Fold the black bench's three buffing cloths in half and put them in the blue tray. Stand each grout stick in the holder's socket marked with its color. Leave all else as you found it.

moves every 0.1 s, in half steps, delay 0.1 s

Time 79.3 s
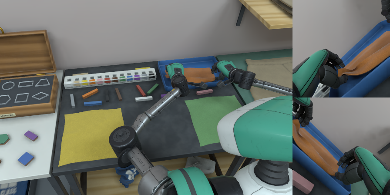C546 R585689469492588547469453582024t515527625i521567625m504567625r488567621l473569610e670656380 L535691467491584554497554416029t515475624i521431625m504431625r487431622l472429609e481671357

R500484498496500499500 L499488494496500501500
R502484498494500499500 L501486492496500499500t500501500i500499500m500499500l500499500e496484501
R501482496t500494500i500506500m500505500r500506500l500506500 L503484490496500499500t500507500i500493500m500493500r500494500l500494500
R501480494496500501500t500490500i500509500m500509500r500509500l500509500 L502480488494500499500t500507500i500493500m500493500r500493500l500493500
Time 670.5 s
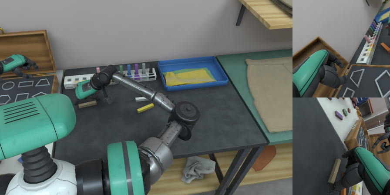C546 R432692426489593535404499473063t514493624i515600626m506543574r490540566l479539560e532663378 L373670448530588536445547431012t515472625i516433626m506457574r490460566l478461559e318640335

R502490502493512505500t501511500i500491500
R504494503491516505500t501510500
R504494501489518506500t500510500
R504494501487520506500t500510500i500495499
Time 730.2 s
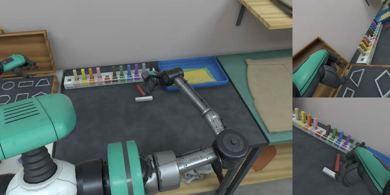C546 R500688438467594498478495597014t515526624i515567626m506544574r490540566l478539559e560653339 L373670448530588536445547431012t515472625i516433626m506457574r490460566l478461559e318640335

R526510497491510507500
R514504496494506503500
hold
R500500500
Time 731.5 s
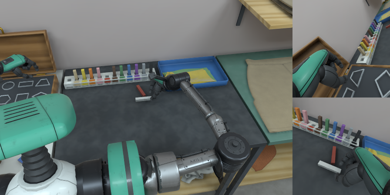C546 R505693438463593494485500599014t515526624i515567626m506544574r490540566l478539559e560653337 L373670448530588536445547431012t515472625i516433626m506457574r490460566l478461559e318640335

R500510500
R500508498
R500508498
R500508500
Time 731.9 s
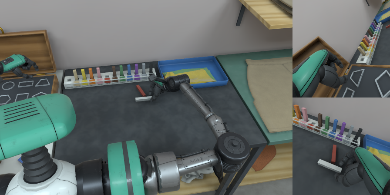C546 R504696438463593494485500599014t515526624i515567626m506544574r490540566l478539559e560654337 L373670448530588536445547431012t515472625i516433626m506457574r490460566l478461559e318640335

R500506500
hold
hold
Rt500503500i500496500
Rt500505500i500494500
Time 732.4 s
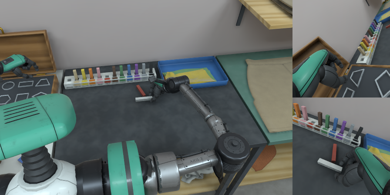C546 R504697438463593494485500599014t515526624i515567626m506544574r490540566l478539559e560654337 L373670448530588536445547431012t515472625i516433626m506457574r490460566l478461559e318640335

Ri500494500
Rt500504500i501494500
R500500500t500504500i501494500
Rt500504500i501494500
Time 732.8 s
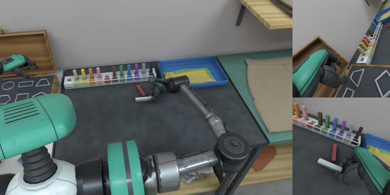C546 R504697438463593494485500599006t515531624i515560626m506544574r490540566l478539559e560654337 L373670448530588536445547431012t515472625i516433626m506457574r490460566l478461559e318640335

Rt499502500i500498500
Rt500504499i501494498m500500499r500500499
Rt500507498i501491497m500500497r500500497l501501498
Ri501492497
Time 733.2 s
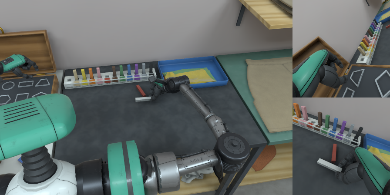C546 R504697438463593494485500599004t515531625i516558626m506544574r490540566l478539559e560654337 L373670448530588536445547431012t515472625i516433626m506457574r490460566l478461559e318640335

Rt500509498i501491498m500500497r500500497l501501497
Rt500508498i501493498m500500497r500500497
Rt500506499i501495499m500500497r500500497l500500498
Ri501495498m500500497r500501498l500500498
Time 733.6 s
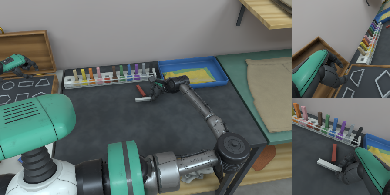C546 R504697438463593494485500599003t515532625i516556626m506544570r490540562l479540556e560654337 L373670448530588536445547431012t515472625i516433626m506457574r490460566l478461559e318640335

hold
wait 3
R500496500t500507498i501493498r500501500
R500488500i501492498r500501499
R500482500i501493498
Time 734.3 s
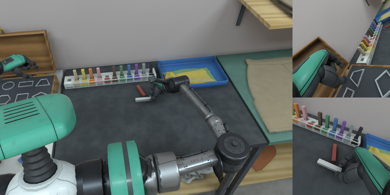C546 R505697438463593494485500599003t515532625i516557626m506544567r490541560l479540554e560654337 L373670448530588536445547431012t515472625i516433626m506457574r490460566l478461559e318640335

R500478500t500505498i501494498
R500478500
R498478500m500500501r500500501
R486478502506496497500t501506499l500500501
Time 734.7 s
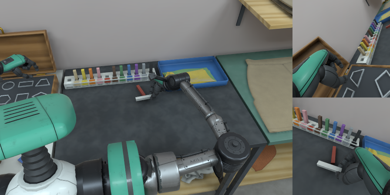C546 R505693438463593494485500599003t515532624i516557626m506544567r490541560l479540554e560653337 L373670448530588536445547431012t515472625i516433626m506457574r490460566l478461559e318640335

R474476501509490493500
R464476503513486490500
R460476503515486488500
R456474504517486488500
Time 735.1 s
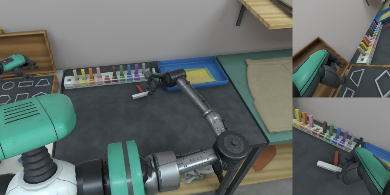C546 R500688438467595498478495598003t515532625i516557626m506544568r490541561l478540555e560653339 L373670448530588536445547431012t515472625i516433626m506457574r490460566l478461559e318640335

R452472504519484487500
R450474505520482485500
R448474505522480483500
R444474505522480485500
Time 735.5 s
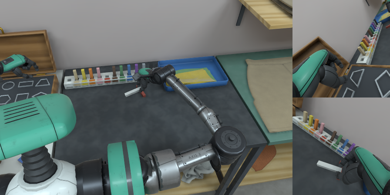C546 R490683440477597508466484593003t515532625i516557626m506544568r490541561l478540555e558653344 L373670448530588536445547431012t515472625i516433626m506457574r490460566l478461559e318640335

R442476506522480485500e490488532
R440478506522480483500
R442476506524480483500
R440478504524480483500
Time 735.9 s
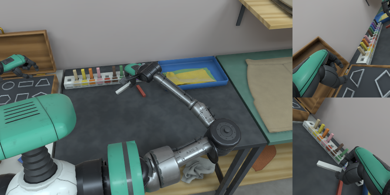C546 R478677442487597522450475583003t515532625i516557626m506544568r490541561l478540555e556651350 L373670448530588536445547431012t515472625i516433626m506457574r490460566l478461559e318640335

R440478504524480483500
R440482506524480483500
R442484506522480483500
R442484506522480483500t502506499
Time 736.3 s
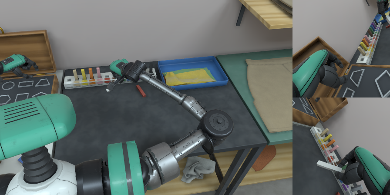C546 R465673443495593537434469568003t515532625i516557626m506544568r490541561l478540555e551650358 L373670448530588536445547431012t515472625i516433626m506457574r490460566l478461559e318640335

R444486505522480485500e476486531
R440492504520480485500
R436496504520480485500
R432500505522482485500
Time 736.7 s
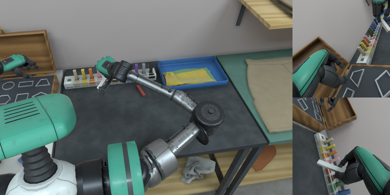C546 R450670445500585553419468550003t516532625i516557626m506544568r490541561l478540555e544647368 L373670448530588536445547431012t515472625i516433626m506457574r490460566l478461559e318640335

R430500505522482485500
R428500505522480483500
R428500505522480483500
R428500505522480485500e450490537
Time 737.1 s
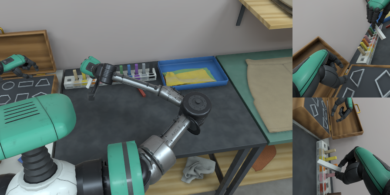C546 R437670447501576565411471535003t516532625i516557626m506544568r490541561l478540555e537647375 L373670448530588536445547431012t515472625i516433626m506457574r490460566l478461559e318640335

R428500505522480485500t501507498
R430500507522482485500t501508498i501494498m500500499r500500499l501500499
R434500507520482485500t501509498i501493498
R439500508520482485500t501509497i501492497m500500498r500501498l500501498
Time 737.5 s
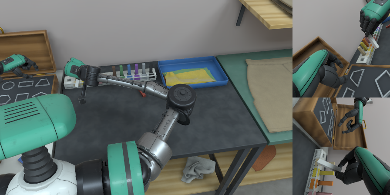C546 R421670449499565576404478517003t516532625i516557626m506544568r490541560l478540555e526645382 L373670448530588536445547431012t515472625i516433626m506457574r490460566l478461559e318640335

R445500509520482485500m500501498
R451500510521482487500i501491497r500501498
R459500513519482487500m500500498e471486510
R476504517517484488500e479490507
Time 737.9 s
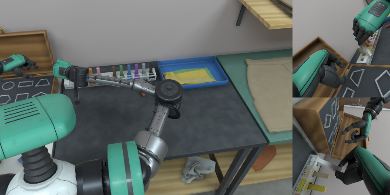C546 R408669451495553585401488501003t516533624i516557626m507545566r490542558l478541553e517645387 L373670448530588536445547431012t515472625i516433626m506457574r490460566l478461559e318640335

R491504521515486490500e490496503
R497510523513488490500
R499508522513488490500t500506499i501494499m500500501
R499508520513490492500t500505499m500500502r500499501l501500501
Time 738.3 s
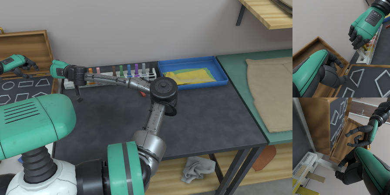C546 R404671456489543589401497490003t516533624i516557626m507544564r490543558l478541553e513643388 L373670448530588536445547431012t515472625i516433626m506457574r490460566l478461559e318640335

R500506516511492494500i501494498r500499502
R499504508m500500502
Rl500499501
hold
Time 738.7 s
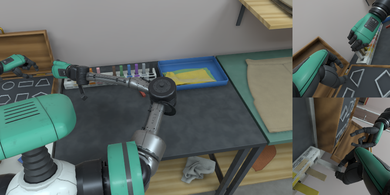C546 R404672459486537592401503484003t516532625i516557626m507544567r490542559l479541554e513643388 L373670448530588536445547431012t515472625i516433626m506457574r490460566l478461559e318640335

hold
R502500500500498498500
R502502502498498498500
R500502502498498500500
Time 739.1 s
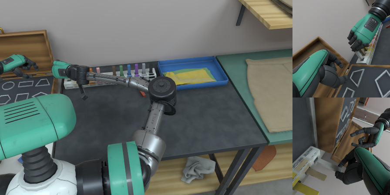C546 R404672460485538591402503483003t516532625i516557626m507544567r490542560l479540554e513643388 L373670448530588536445547431012t515472625i516433626m506457574r490460566l478461559e318640335

R500504500498496500500
R500504502
hold
R500502500
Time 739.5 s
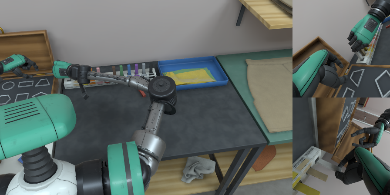C546 R404673460484539591402503481003t516532625i516557626m507544567r490542560l479540554e513642388 L373670448530588536445547431012t515472625i516433626m506457574r490460566l478461559e318640335

hold
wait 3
R500500500
R500504500
R500506500
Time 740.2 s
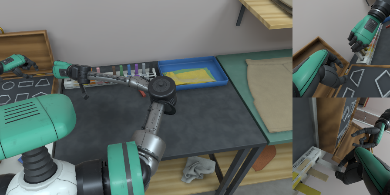C546 R404673460484539591402503481003t516532625i516557626m507544567r490542560l479540554e513643388 L373670448530588536445547431012t515472625i516433626m506457574r490460566l478461559e318640335

R500506498
R500506498
R500506500
R500508500
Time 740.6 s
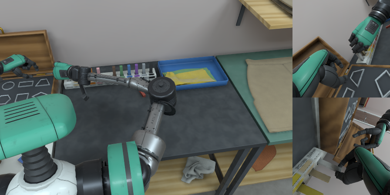C546 R403675460484539591402503481003t516532625i516557626m507544567r490542560l479540554e513644388 L373670448530588536445547431012t515472625i516433626m506457574r490460566l478461559e318640335

R500508498
R500508498
R502506500
R502504500
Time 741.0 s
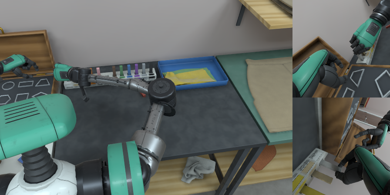C546 R403677460484539591402503481003t516532625i516557626m507544567r490542560l479540554e513645388 L373670448530588536445547431012t515472625i516433626m506457574r490460566l478461559e318640335

hold
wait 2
R500500500t500503499i501497499
Rt499500500i500499500
Rt500499500i500501500
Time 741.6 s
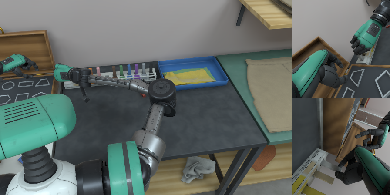C546 R404678460484539591402503481004t516532625i516558626m507544567r490542560l479540554e513646388 L373670448530588536445547431012t515472625i516433626m506457574r490460566l478461559e318640335

Rt500498500i499502500
Rt500498500
Rt500497500i499503500
Rt500496500i499507500m500500502r500500502l500500502
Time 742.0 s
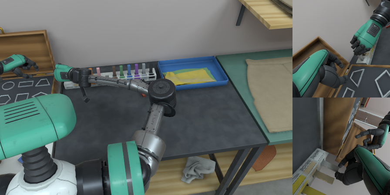C546 R404678460484539591402503481007t516530625i516559626m507544567r490542560l479540554e513646388 L373670448530588536445547431012t515472625i516433626m506457574r490460566l478461559e318640335

Rt500499500r500499504l500499502
Rm500500502r500499505l501499503
Rm500500502r500499503
Ri500500499m500500502r500500502l500500502
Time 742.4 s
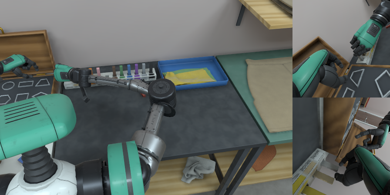C546 R404678460484539591402503481012t516528625i515566626m507544570r490540564l479539557e513646388 L373670448530588536445547431012t515472625i516433626m506457574r490460566l478461559e318640335

Rm499500502
Rm499500502l500500502
Rm500500502
hold
hold
Rm500499501
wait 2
R501494494
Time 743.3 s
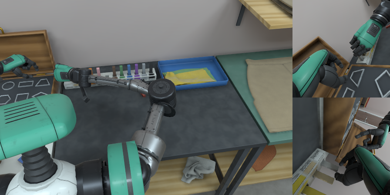C546 R404678460484539591402503481011t516528625i515566625m507543574r490541566l479539560e513646388 L373670448530588536445547431012t515472625i516433626m506457574r490460566l478461559e318640335

R503488490
R502482488
R502480486
R502482484
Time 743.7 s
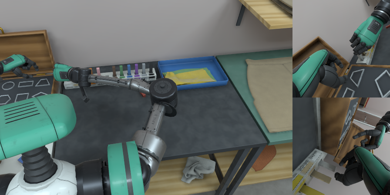C546 R404675458484539591402503481011t516528625i515566625m507543574r490541566l479539560e514645388 L373670448530588536445547431012t515472625i516433626m506457574r490460566l478461559e318640335

R504486483498500500500
R510490487495504505500
R517494490493510509500t499498499i500502500
R521496489491512511500
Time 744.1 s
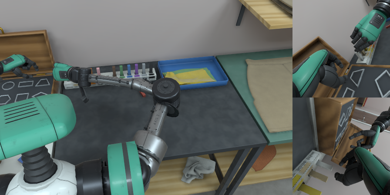C546 R406673455485541590401500483011t516528625i515566625m507543574r490541566l479539560e516643387 L373670448530588536445547431012t515472625i516433626m506457574r490460566l478461559e318640335

R523496489492514513500t500499500
R525496491490516515500
R525498489488516516500
R527496490488518516500
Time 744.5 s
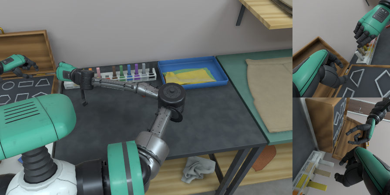C546 R411672453490546588401489495013t515527624i515567625m507543574r490541566l479539560e520648385 L373670448530588536445547431012t515472625i516433626m506457574r490460566l478461559e318640335

R527496490488520518500
R529496490486520520500e519512489
R531496492486520520500
R533496492486522520500
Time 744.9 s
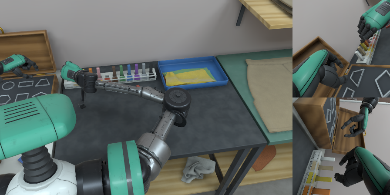C546 R418672451496554584404475511013t515527624i515567625m507543574r490541566l479539560e525651383 L373670448530588536445547431012t515472625i516433626m506457574r490460566l478461559e318640335

R533498492484522520500
R533496492484522520500
R535496493485524522500
R535496493485524522500
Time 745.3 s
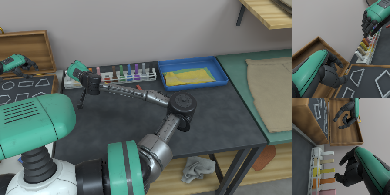C546 R425672449500563578412463530013t515527624i515567625m507543574r490541566l479539560e529654381 L373670448530588536445547431012t515472625i516433626m506457574r490460566l478461559e318640335

R537496493485524522500
R537496493485524522500
R537496493483524522500
R538496495483524522500e517496488
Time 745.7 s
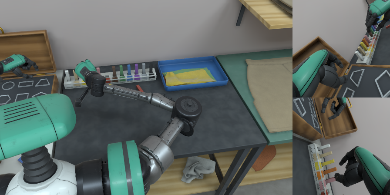C546 R434671447502572569427454550013t515527624i515567625m507543574r490541566l479539560e533656378 L373670448530588536445547431012t515472625i516433626m506457574r490460566l478461559e318640335

R538498495483524522500
R538496495485524522500
R537496493485524522500
R538496495483524522500
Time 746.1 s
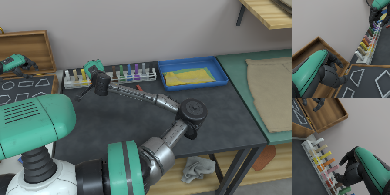C546 R443671446500581558449450570013t515527624i515567625m507543574r490541566l479539560e538657374 L373670448530588536445547431012t515472625i516433626m506457574r490460566l478461559e318640335

R538498495483524522500
R538498495484524520500
R536498495484522520500
R534496496486522520500
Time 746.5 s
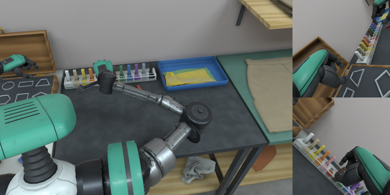C546 R451671444495588548471453583013t515527624i515567625m507543574r490541566l479539560e541657371 L373670448530588536445547431012t515472625i516433626m506457574r490460566l478461559e318640335

R534498496486522520500
R534502496490522517500
R532506496494522515500
R530508496496524515500
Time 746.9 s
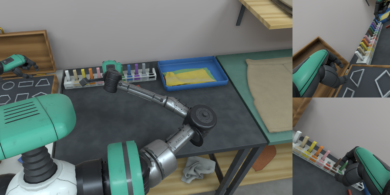C546 R458672443490590543492457590013t515527624i515567625m507543574r490541566l479539560e544657368 L373670448530588536445547431012t515472625i516433626m506457574r490460566l478461559e318640335

R532508498496526517500
R534510498496526517500
R534512498496524517500e510498487
R534514498496526517500e509496489
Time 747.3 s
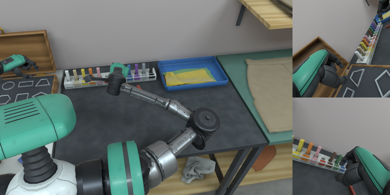C546 R465674443487590542512459591013t515527624i515567625m507543574r490541566l479539560e545658366 L373670448530588536445547431012t515472625i516433626m506457574r490460566l478461559e318640335

R532514498496526517500
R532514498496526517500
R534514498496526517500
R534514498496526517500
